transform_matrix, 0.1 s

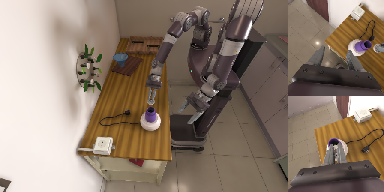R 419 267 206, 16 69 -71, 98 -22 1, 13. L 241 433 276, 50 30 -82, 50 -87 -1, 70. Base. Camera 427 853 897, 4 -66 -75, -100 -5 -1
right matrix: 0.147 0.976 0.161 0.419 0.691 -0.218 0.689 0.267 0.707 0.010 -0.707 0.206; gripper: 0.013
left matrix: 0.709 0.501 0.496 0.241 0.404 -0.866 0.296 0.433 0.577 -0.009 -0.816 0.276; gripper: 0.070
base: 0.000 0.000 0.000

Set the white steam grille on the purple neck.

right matrix: 0.120 0.983 0.140 0.416 0.692 -0.184 0.698 0.280 0.712 0.013 -0.702 0.204; gripper: 0.009
left matrix: 0.709 0.500 0.497 0.241 0.404 -0.866 0.296 0.432 0.578 -0.009 -0.816 0.276
